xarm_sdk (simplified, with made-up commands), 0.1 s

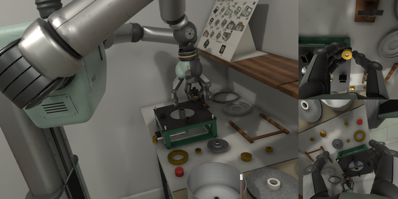R 409 146 1093, 0 0 -100, -100 5 0, 99, tips 0 -59 145, 23 58 147, 0 58 147, -23 58 147. L 466 543 925, 0 1 -100, 99 15 0, 22, tips 0 18 144, 23 -12 145, 0 -22 147, -23 -12 145. Base. Camera 338 -659 1448, -10 92 -38, 99 3 -17
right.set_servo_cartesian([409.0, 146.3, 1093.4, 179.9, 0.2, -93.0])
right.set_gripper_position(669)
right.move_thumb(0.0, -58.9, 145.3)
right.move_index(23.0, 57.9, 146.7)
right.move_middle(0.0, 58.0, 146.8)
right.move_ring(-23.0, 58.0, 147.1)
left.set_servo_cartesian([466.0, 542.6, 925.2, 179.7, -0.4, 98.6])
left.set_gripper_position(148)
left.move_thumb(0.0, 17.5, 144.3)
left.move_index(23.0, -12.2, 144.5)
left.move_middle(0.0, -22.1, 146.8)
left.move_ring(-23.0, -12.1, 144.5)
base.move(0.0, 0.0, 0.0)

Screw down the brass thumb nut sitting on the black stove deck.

right.set_servo_cartesian([408.5, 145.9, 1093.7, 179.9, 0.2, -93.0])
right.set_gripper_position(672)
right.move_thumb(0.0, -59.0, 145.2)
right.move_index(23.0, 57.6, 146.6)
right.move_middle(0.0, 57.5, 146.7)
right.move_ring(-23.0, 57.6, 147.0)
left.set_servo_cartesian([464.1, 538.7, 924.8, 179.8, -0.3, 71.6])
left.set_gripper_position(48)
left.move_thumb(0.0, 6.0, 140.3)
left.move_index(23.0, -12.1, 144.6)
left.move_middle(0.0, -13.1, 144.8)
left.move_ring(-23.0, -12.0, 144.6)
